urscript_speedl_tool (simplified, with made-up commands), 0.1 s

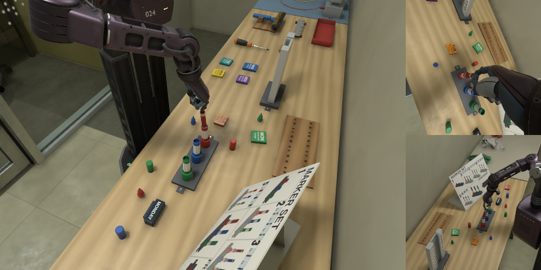R -33 490 578, -44 89 -5, 89 45 8, 0, tips 28 66 80, 23 88 102, 5 34 54, -8 31 50, -18 31 46. Base. Camera 695, 1 73 69, 100 -2 0

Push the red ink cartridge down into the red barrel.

speedl(in_tool([0.009, 0.009, -0.004, 0.00, 0.00, 0.00]), a=5)
rq_move(255)
set_thumb([0.000, 0.000, 0.000])
set_index([0.014, 0.001, 0.003])
set_middle([0.000, 0.000, 0.000])
set_ring([0.000, 0.000, 0.000])
set_little([0.000, 0.000, 0.000])
set_base([0.000, 0.000, 0.00])
